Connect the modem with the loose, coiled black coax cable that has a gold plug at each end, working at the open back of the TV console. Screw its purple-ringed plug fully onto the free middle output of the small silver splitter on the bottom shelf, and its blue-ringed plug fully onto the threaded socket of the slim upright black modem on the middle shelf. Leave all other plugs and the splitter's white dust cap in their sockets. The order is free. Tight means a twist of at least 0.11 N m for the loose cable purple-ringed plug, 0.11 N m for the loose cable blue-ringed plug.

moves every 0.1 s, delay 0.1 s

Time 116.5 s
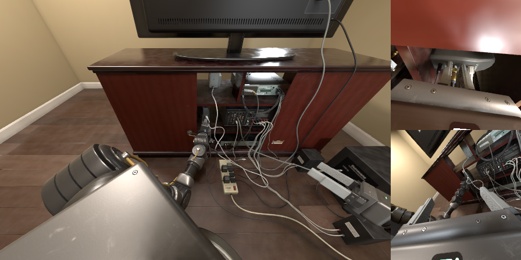C542 R587582303447507585578543545110e622620201 L517640432515504599511401503018e483643306 E545541

L501502499515500448500
L502502499513500456500
L501501500509500469500
L500500500505500482500
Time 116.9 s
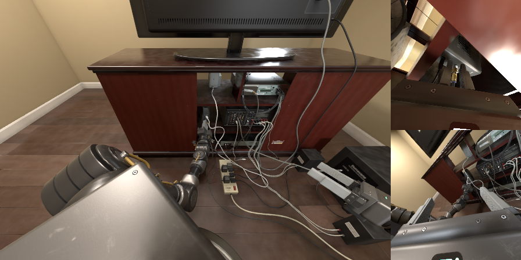C542 R587582303447507585578543545110e622620201 L518642432509475597446417484018e491640306 E545541

L500499500503500492482
hold
hold
hold
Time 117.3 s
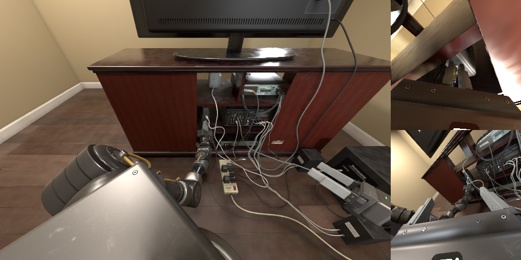C542 R587582303447507585578543545110e622620201 L518642432504469595433428480012e494638308 E545541

L499499501497500511500
L499498501491500530500
L498497500487499546500
L499497499485500554500
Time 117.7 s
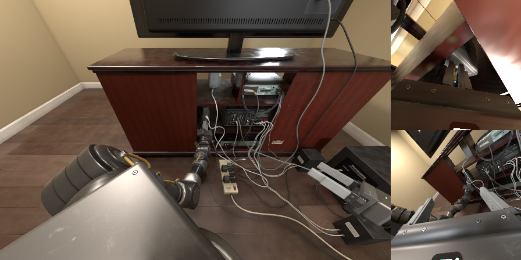C542 R587582303447507585578543545110e622620201 L518642432509475596446418484011e491640306 E545541

L499497499486500551500e477506501
L500497499489500544500
L500497499492500531500
L500498500496500518500
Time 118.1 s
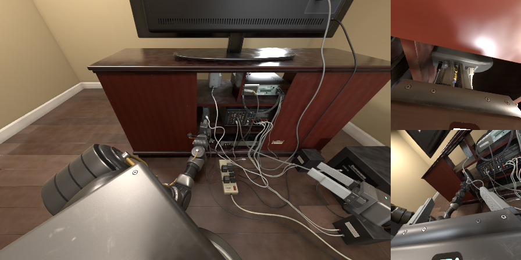C542 R587582303447507585578543545110e622620201 L517641432516505599509400503011e482643305 E545541

L500499500499500509510
L500500500500500503507
hold
hold
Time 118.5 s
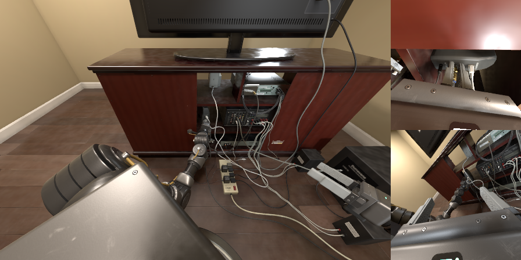C542 R587582303447507585578543545110e622620201 L517640432514512598526404508018e482643307 E545541

L500501501503500489500
L500502501509500470500
L500503500513500454500
L501503499516501445500
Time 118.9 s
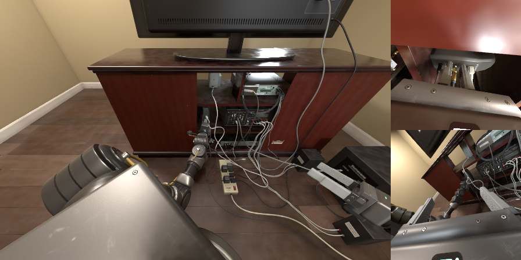C542 R587582303447507585578543545110e622620201 L517641432515505599510401503018e482643306 E545541

L501502499515501448500
L501502499513500456500
L501501500509500469500
L501500500505500482500
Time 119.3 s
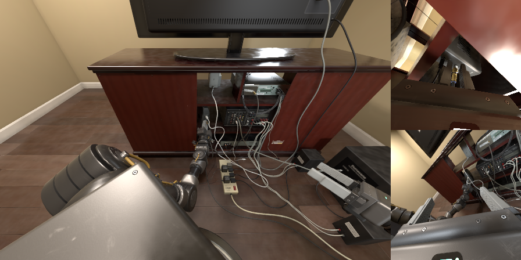C542 R587582303447507585578543545110e622620201 L517642432509475597446417484018e490640306 E545541

L500500500503500492482
hold
hold
hold
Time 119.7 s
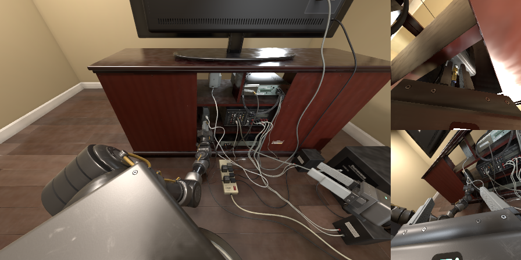C542 R587582303447507585578543545110e622620201 L518642432504469595433429479012e494638308 E545541

hold
hold
L499499501497500511500
L499498501491500530500
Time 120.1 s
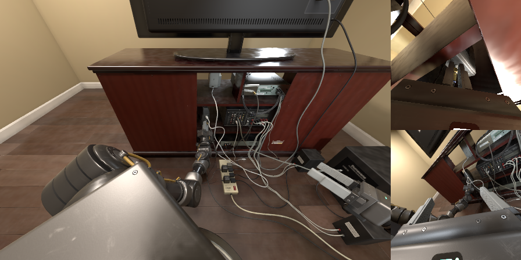C542 R587582303447507585578543545110e622620201 L518642432504469595433428480011e493638308 E545541

L498497500487499547500
L499496499485500554500
L499497499486500551500e477506501
L500497499489500543500
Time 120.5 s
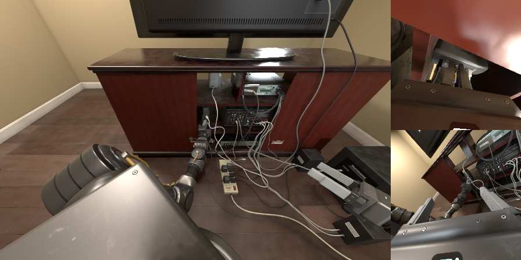C542 R587582303447507585578543545110e622620201 L517641432516495599487401497011e485643304 E545541

L500498499492500531500
L500499500496500518500
L500500500499500509500
hold
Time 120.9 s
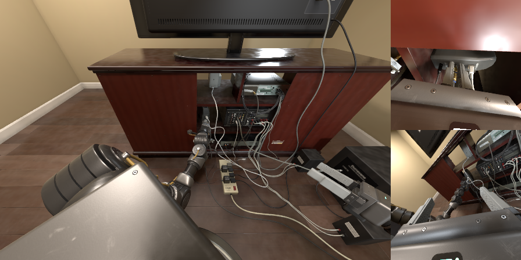C542 R587582303447507585578543545110e622620201 L517641432515511598524403508011e482643306 E545541

L500500500500500501500
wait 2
L500500500500500500510
L500500500500500500507
hold
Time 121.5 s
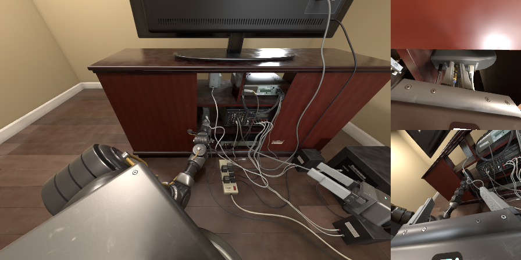C542 R587582303447507585578543545110e622620201 L517641432514512598526404508011e482643307 E545541

hold
L500500501501500497500
L500501501506500480500
L500502500511500461500
